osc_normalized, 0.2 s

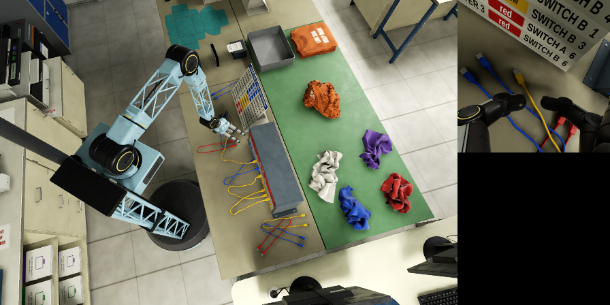R 654 -179 59, 42 -23 -88, -28 -95 11, 22, tips 0 -24 158, 30 125 156, 0 21 160, -30 125 157. Camera -26 -639 1659, 30 22 -93, 48 -88 -5

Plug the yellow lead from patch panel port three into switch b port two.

[0.001, 0.000, 0.042, 0.000, 0.000, 0.000, 0.73, 0.000, 0.000, 0.000, 0.000, 0.000, 0.000, 0.000, 0.000, 0.000, 0.000, 0.000, 0.000]
